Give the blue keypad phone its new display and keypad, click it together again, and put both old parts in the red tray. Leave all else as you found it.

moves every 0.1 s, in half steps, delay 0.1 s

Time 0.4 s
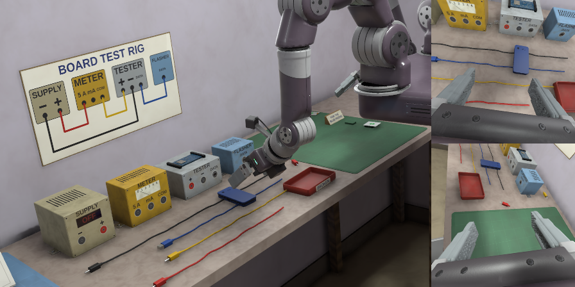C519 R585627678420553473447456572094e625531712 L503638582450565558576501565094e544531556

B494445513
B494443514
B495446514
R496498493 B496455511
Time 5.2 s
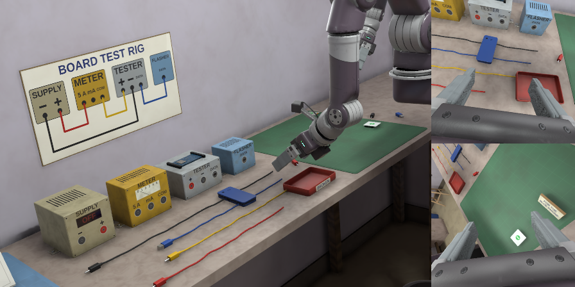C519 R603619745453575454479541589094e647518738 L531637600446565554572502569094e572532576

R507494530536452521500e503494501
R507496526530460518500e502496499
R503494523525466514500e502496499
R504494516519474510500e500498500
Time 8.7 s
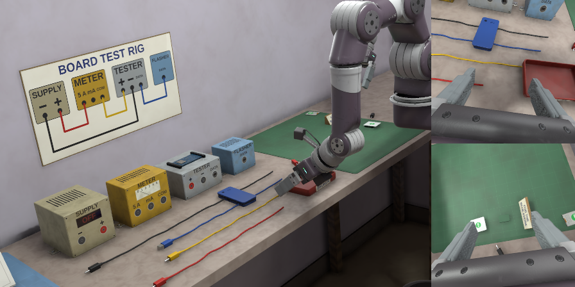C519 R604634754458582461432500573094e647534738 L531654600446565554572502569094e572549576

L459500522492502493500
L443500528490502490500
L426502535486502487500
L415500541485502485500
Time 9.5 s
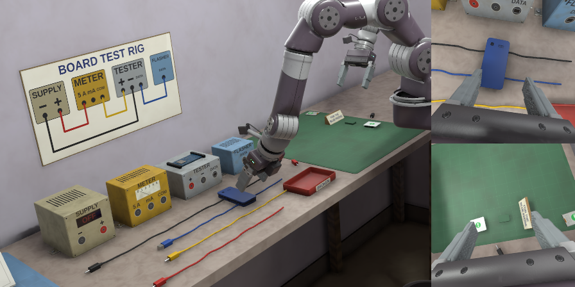C519 R604634754458582461432500573094e647534738 L505656612460581544574500567072e557546594

L451498522491500491500
L470496512494500497500
L487496505497500499500
hold
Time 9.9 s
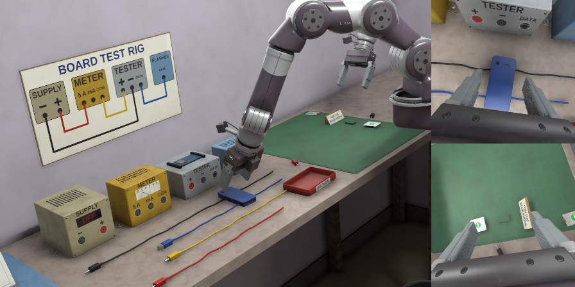C519 R604634754458582461432500573094e647534738 L493656618467586538575500566072e550547601

hold
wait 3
L504498498
hold
hold
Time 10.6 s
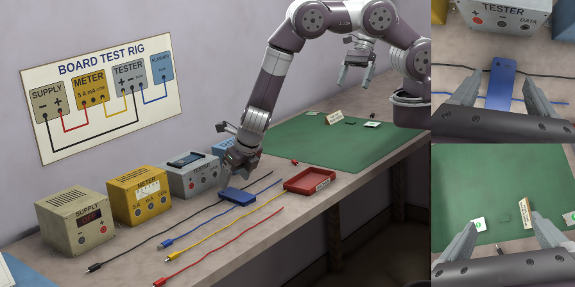C519 R604634754458582461432500573094e647534738 L493656618467586538575500566072e549547601

L503496501
hold
L503500501
L499508503
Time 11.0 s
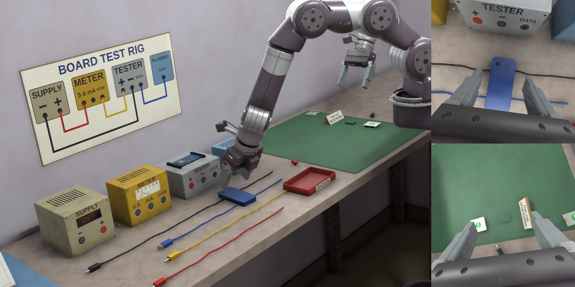C519 R604634754458582461432500573094e647534738 L493656618467586538575500566072e550547601

L496516505
L497524506
L497530506500500500500
L497528504
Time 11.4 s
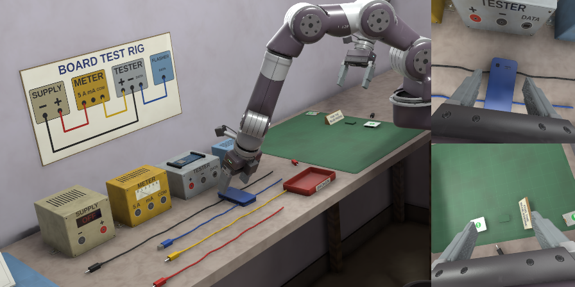C519 R604634754458582461432500573094e647534738 L492660619467586538575500566072e548550601

L500520500
L503510501500500500500
L503502501
hold
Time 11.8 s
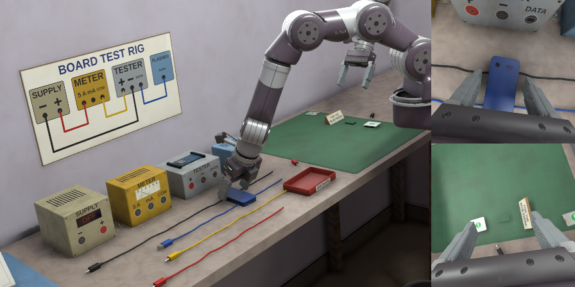C519 R604634754458582461432500573094e647534738 L492664619467586538575500566072e547554602

L502498499500500500460
L502498499500500500460
L502498499500500500460
L503498501500500500490
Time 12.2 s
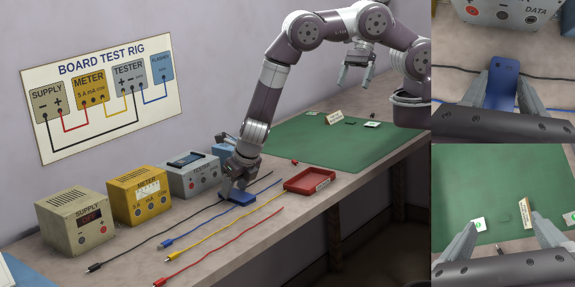C519 R604634754458582461432500573094e647534738 L492664619467587538575500566051e547554602

L503498501500500500490
L502498499500500500490
L502498499
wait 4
L503486501
L503472501
L509452509500504500500
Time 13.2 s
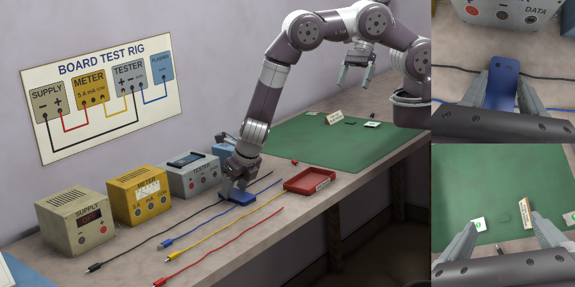C519 R604634754458582461432500573094e647534738 L492663619467587538575500566051e547554602

L519440519500508500500
L537444539500518500500
L554458559500526500500
L567472575500532500500
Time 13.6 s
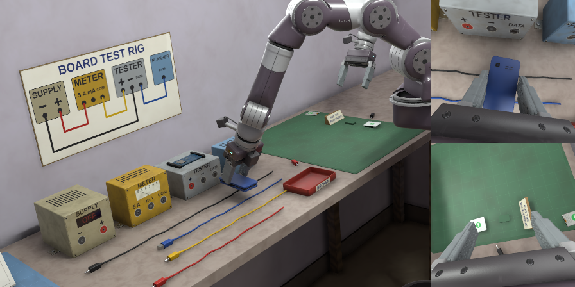C519 R604634754458582461432500573094e647534738 L495653623469587540579500561051e551544604

L577478584502536499500
L580482586502536499500
L580482586502536499500
L580484586502538499500
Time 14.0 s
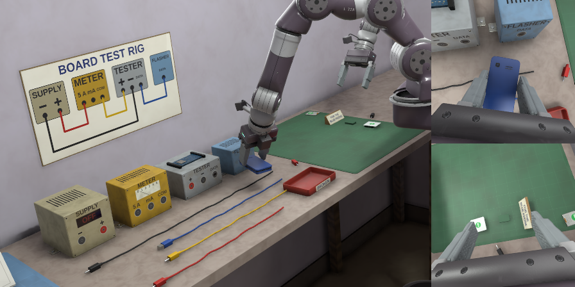C519 R604634754458582461432500573094e647534738 L510648640479587546591500541051e556538612

L582484585500538500500
L579482585500538500500
L579482585502538499500
L581482584502538499500
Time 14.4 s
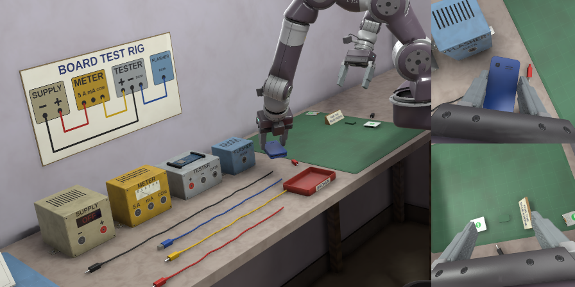C519 R604634754458582461432500573094e647534738 L526645657491587549599501516051e562533622

L581482584502536499500
L580482582502536499500
L578482583502538499500
L578484583502538499500
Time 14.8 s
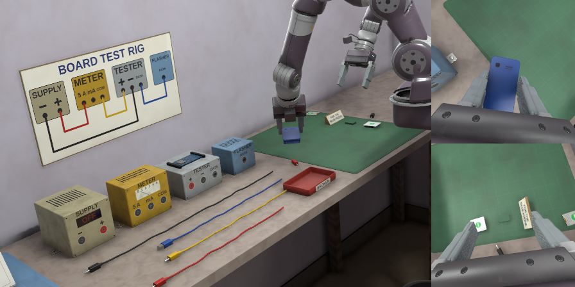C519 R604634754458582461432500573094e647534738 L542642675505587550599500490051e569530632

L580484582501538497500
L580482582502536499500
L579482580502536499500
L572482575502534499500
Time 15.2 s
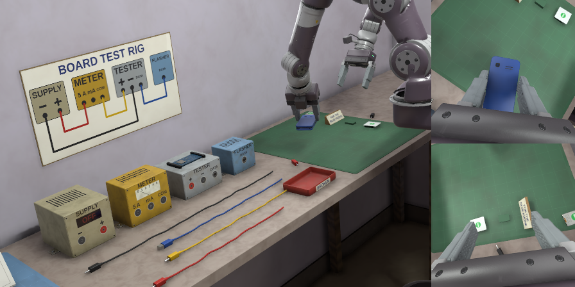C519 R604634754458582461432500573094e647534738 L558639692518587546593500464051e575529643

L565484565500530500500
L548488547502522499500
L529492530502514499500
L514494513
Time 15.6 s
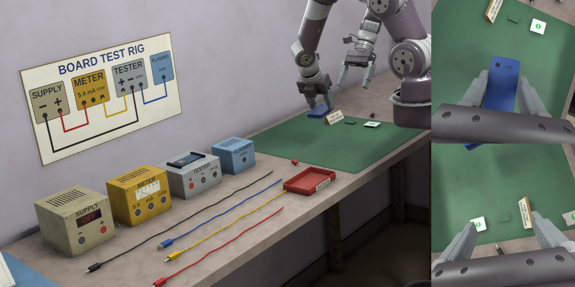C519 R605634755458582461432500573094e647534738 L571636705527587541584500445051e581529651

hold
hold
L501498497500502500500
hold
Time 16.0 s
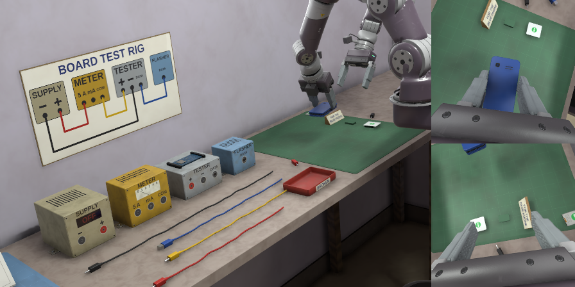C519 R605634754458582461432500573094e647534738 L573636707529586541582500443051e582529652

hold
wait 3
L498500496
hold
hold
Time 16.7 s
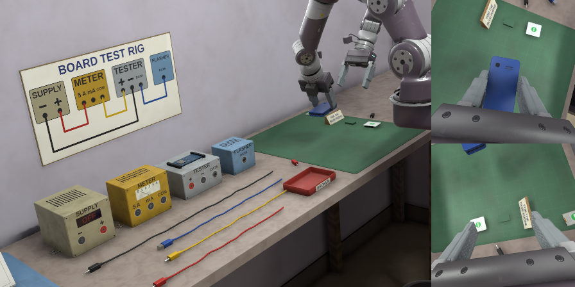C519 R605634754458582461432500573094e647534738 L572636707529587541582500442051e581529652

hold
R496498493497500504500
R492500486494498506500
R484506475488496511500
R477508465482496517500 L501498497
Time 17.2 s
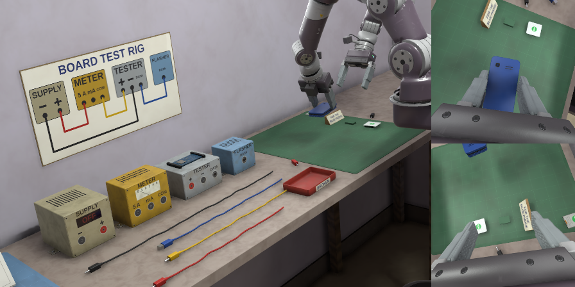C519 R604634754457581459432500573094e647534739 L572636707529587541582500442051e581529652

R472510456476494522500
R470510453474494523500
R470512453472494524500
R471512450472494524500
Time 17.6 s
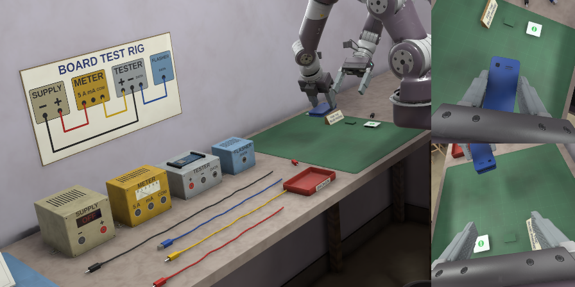C519 R598637745449566445428502569094e645542743 L572636707529587541582500442051e581529652

R472510452472494524500
R470510453473494526500
R470510453473494526500
R472510452472494524500
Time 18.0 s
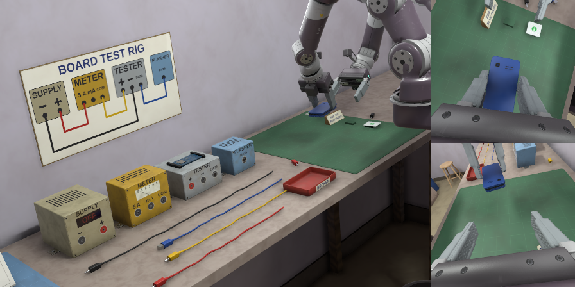C519 R592639737443547433425503566094e640554747 L572636707529587541582500442051e581529652

R473510453472494524500
R473510453472494524500
R473510453472494524500
R473510453476494522500
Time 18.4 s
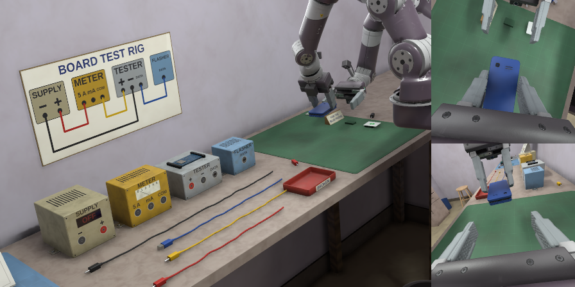C519 R585642726441519422420502560094e634569748 L572636707529587541582500442051e581529652

R467506447482496517500
R462502441490498510500
R459500436495500503500
R461500435
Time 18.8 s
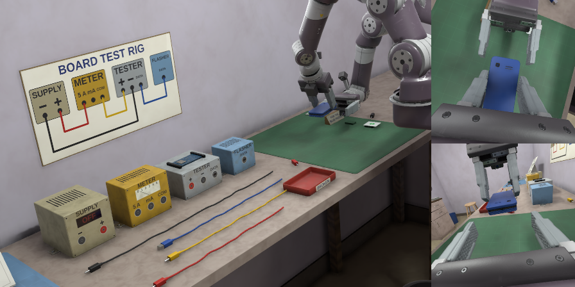C519 R578644716443501418418500557094e627580744 L572636707529587541582500442051e581529652

R469498451
R480498467
R491498484
hold
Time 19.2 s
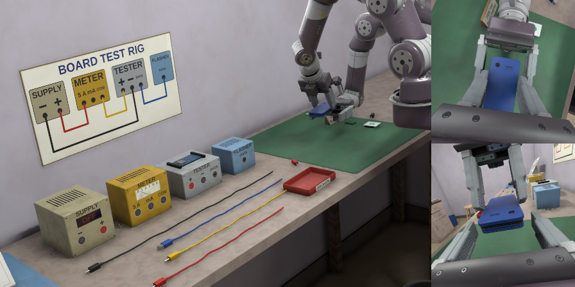C519 R571644705443500418418500557094e620580737 L572636707529587541582500442051e581529652

hold
R494494492501500502472
R485490485
R481488481
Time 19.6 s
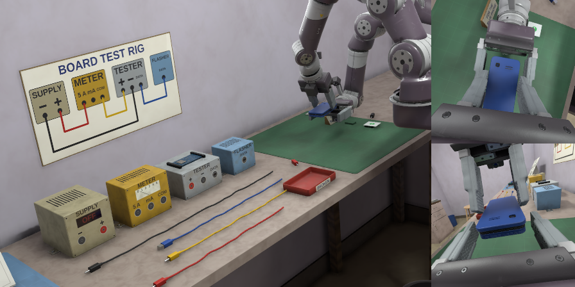C519 R570643704443500418418500557076e620580736 L572636707529587541582500442051e581529652

R483488482502502499500
R492492489
R500496496501500502500
hold
